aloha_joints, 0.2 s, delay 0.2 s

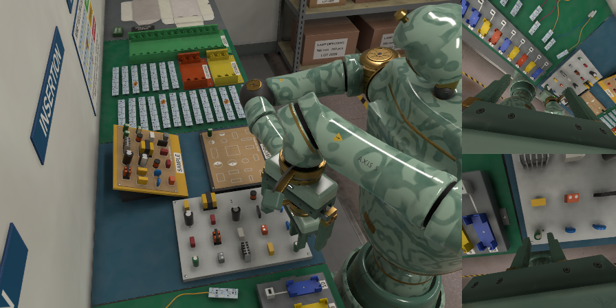R joints 89 15 -100 117 106 -101 129, 339 -11 49, -1 0 -100, 12 -99 0, 33. L joints 148 36 -113 104 162 -108 125, 437 165 359, 0 0 -100, 50 -87 0, 110. Torso joints 277. Base. Camera 627 589 931, -14 -72 -68, -98 20 -1
[2.578, 0.629, -1.972, 1.817, 2.834, -1.887, 2.174, 1.00, 1.547, 0.259, -1.747, 2.048, 1.848, -1.761, 2.248, 0.30, 0.277, 0.000, 0.000, 0.000]

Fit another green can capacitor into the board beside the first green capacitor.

[2.578, 0.629, -1.972, 1.817, 2.834, -1.887, 2.174, 1.00, 1.514, 0.252, -1.760, 2.025, 1.805, -1.747, 2.233, 0.30, 0.277, 0.000, 0.000, 0.000]
